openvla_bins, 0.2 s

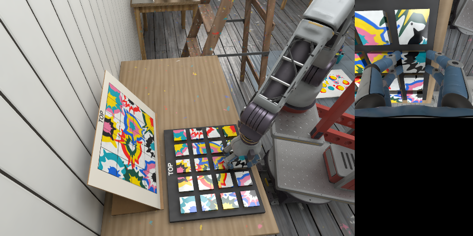R 226 158 786, 0 64 77, 100 -7 6, 49, tips 19 -33 146, 18 32 146, -18 32 146, -18 -31 146. Camera 746, -1 -63 -78

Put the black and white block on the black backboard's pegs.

128 125 124 128 128 128 114 128 124 128 128 132 128 128 132 128 128 124 128
